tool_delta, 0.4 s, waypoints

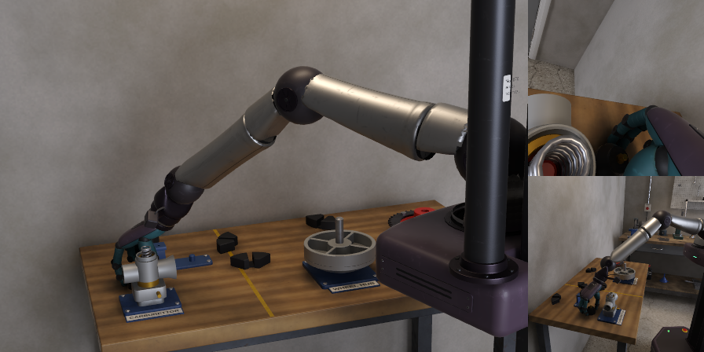R -287 728 1659, 0 100 0, -95 0 31, 43, tips 15 16 125, 24 73 126, 6 74 125, -10 40 66, -21 39 60. Camera 1563, -1 30 95, 100 4 0

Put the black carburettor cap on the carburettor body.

R501500485500500499482t502521496i499491498m500490497r500500495l501500497
